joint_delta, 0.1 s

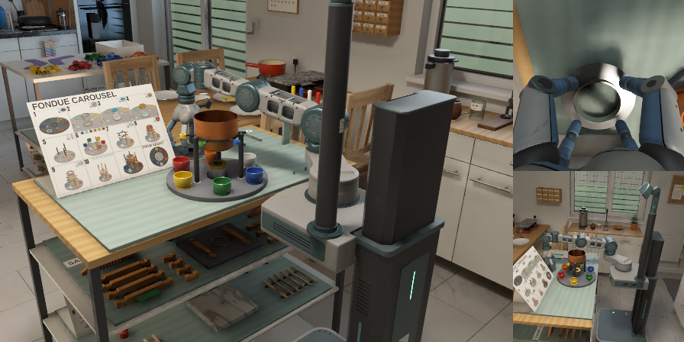R joints 37 -51 74 16 -14 90 -108, 719 49 49, 0 0 -100, -71 71 0, 99, tips 0 -58 157, 60 0 158, 0 59 158, -59 0 158. Torso joints 588. Base. Camera -762 990 673, 70 -60 -39, -65 -76 1

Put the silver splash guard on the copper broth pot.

R507492517484498499503480t500512500i488500500m500488500r511500500 B500500500
